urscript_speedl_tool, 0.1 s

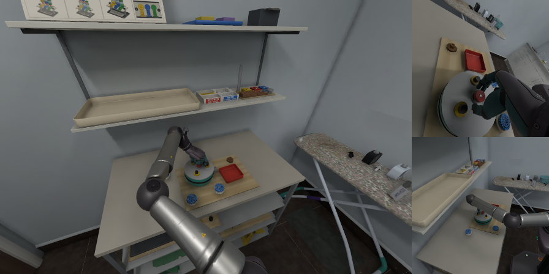R -42 627 632, 0 100 0, 98 0 -19, 37, tips 15 21 124, 24 73 125, 7 73 125, -10 40 63, -22 39 57. Base. Camera 741, 0 57 82, 100 0 0

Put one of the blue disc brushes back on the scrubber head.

speedl(in_tool([0.000, 0.000, 0.000, 0.00, 0.00, 0.00]), a=5)
rq_move(153)
set_thumb([-0.001, -0.015, 0.000])
set_index([-0.001, 0.017, 0.004])
set_middle([0.000, 0.000, 0.000])
set_ring([0.001, 0.002, 0.013])
set_little([0.003, 0.000, 0.009])
set_base([0.000, 0.000, 0.00])
